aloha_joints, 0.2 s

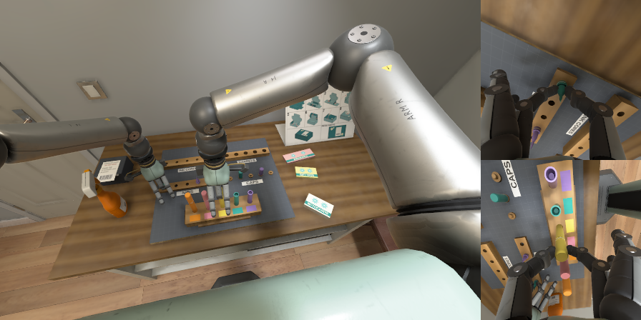R joints 106 10 -110 107 -68 11 10, 434 6 185, -3 1 -100, -100 6 3, 12, tips 0 -15 144, 23 83 142, 0 15 146, -23 85 142. L joints 94 32 -125 80 -59 12 -20, 577 255 58, -5 -3 -100, 93 35 -6, 7, tips 0 14 144, 23 -88 140, 0 -10 146, -23 -78 145. Torso joints 841. Base. Camera 132 -12 713, 62 -11 -78, -17 -98 0
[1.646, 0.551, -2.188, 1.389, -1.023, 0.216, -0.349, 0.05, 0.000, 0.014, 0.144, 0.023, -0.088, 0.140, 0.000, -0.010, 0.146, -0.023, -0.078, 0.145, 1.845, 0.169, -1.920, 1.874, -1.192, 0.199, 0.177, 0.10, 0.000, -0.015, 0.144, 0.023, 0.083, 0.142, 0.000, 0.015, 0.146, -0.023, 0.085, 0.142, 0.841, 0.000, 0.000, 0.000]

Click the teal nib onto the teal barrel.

[1.646, 0.550, -2.188, 1.388, -1.023, 0.216, -0.349, 0.00, 0.000, 0.000, 0.138, 0.023, -0.089, 0.140, 0.000, 0.012, 0.135, -0.023, -0.079, 0.144, 1.835, 0.169, -1.928, 1.869, -1.187, 0.188, 0.171, 0.00, 0.000, -0.011, 0.143, 0.023, 0.084, 0.142, 0.000, 0.009, 0.144, -0.023, 0.088, 0.140, 0.841, 0.000, 0.000, 0.000]
